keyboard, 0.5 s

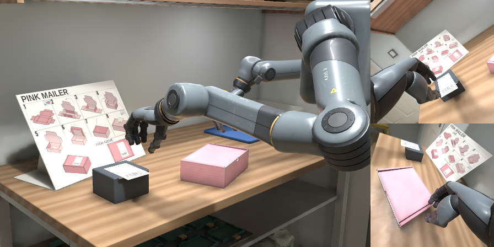R 154 362 1476, 12 98 -13, -99 11 -8, 26, tips 17 26 123, 25 68 125, 6 68 124, -15 69 121. L -93 310 1088, -21 92 32, 66 38 -65, 26, tips 16 -25 124, 25 -68 125, 6 -68 124, -15 -68 121. Base. Camera 1292, 0 23 97, 100 -1 0

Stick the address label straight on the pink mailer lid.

L> d17 f29 w4 i10 j7
